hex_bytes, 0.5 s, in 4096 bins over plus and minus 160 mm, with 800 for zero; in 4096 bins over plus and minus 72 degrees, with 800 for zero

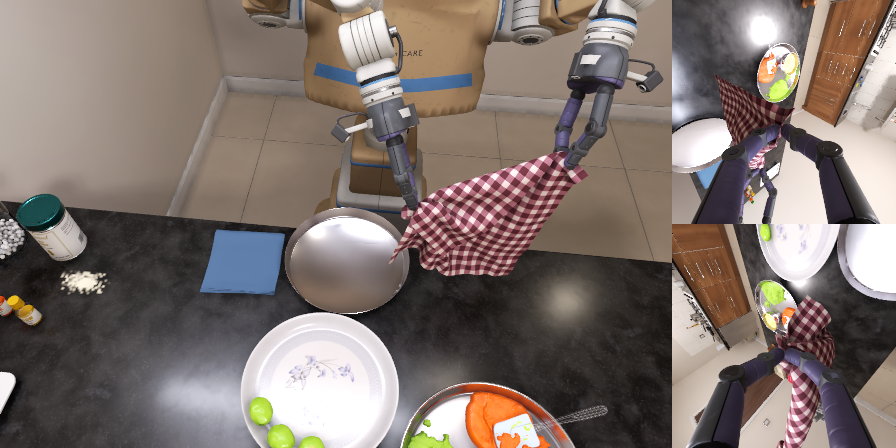R 111 563 457, 29 69 -67, 22 63 74, 0, tips 0 -7 146, 0 8 147. L 321 483 464, -25 68 -69, 11 -69 -72, 0, tips 0 3 147, 0 -10 148. Camera 867, 0 81 59, 100 0 0

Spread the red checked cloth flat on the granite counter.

800800800800800800B3780064986F800A188B3800800800800800800FFF800800800800800800
